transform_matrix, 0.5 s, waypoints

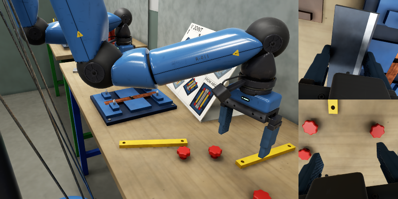R 374 -483 981, 0 0 -100, 0 -100 0, 94. L 435 136 937, 0 0 -100, -16 -99 0, 58. Base. Camera -58 -713 1303, 53 72 -45, 81 -59 1
right matrix: 1.000 -0.001 0.000 0.374 -0.001 -1.000 0.000 -0.483 0.000 0.000 -1.000 0.981; gripper: 0.094
left matrix: 0.987 -0.159 0.004 0.435 -0.159 -0.987 0.004 0.136 0.003 -0.005 -1.000 0.937; gripper: 0.058
base: 0.000 0.000 0.000

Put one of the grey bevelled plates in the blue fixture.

right matrix: 1.000 -0.001 0.001 0.374 -0.001 -1.000 0.000 -0.483 0.001 0.000 -1.000 0.981
left matrix: 0.986 -0.165 -0.003 0.408 -0.165 -0.986 -0.002 0.114 -0.003 0.003 -1.000 0.900; gripper: 0.048
